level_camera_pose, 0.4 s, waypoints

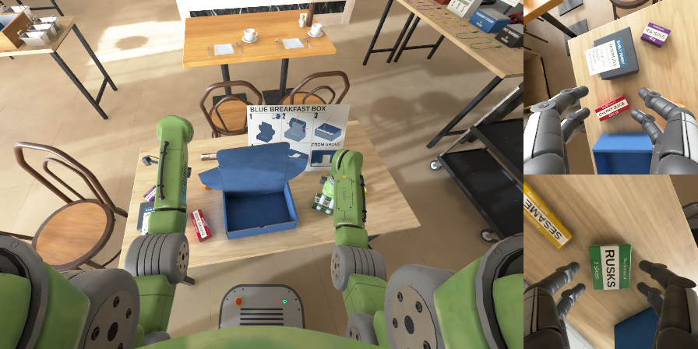R 263 772 378, 0 100 -1, -43 -1 -90, 85, tips 18 -52 147, 18 49 147, -18 49 147, -18 -48 147. L -299 627 328, -30 92 -25, 6 28 96, 70, tips 18 47 147, 18 -40 146, -18 -40 146, -18 40 146. Base. Head 0 57. Camera 823, 0 84 54, 100 0 0
R566693344500600499457499410085t500500500i500500500m500500500r500500500 L425657332470592475506528596070t500500500i500500500m500500500r500500500 B500500500 E500500

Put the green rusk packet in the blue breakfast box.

R566693344500600500457500410090t500498500i500504500m500504500r500495500 L407659357469588464459521589068t500495500i500498500m500498500r500503500
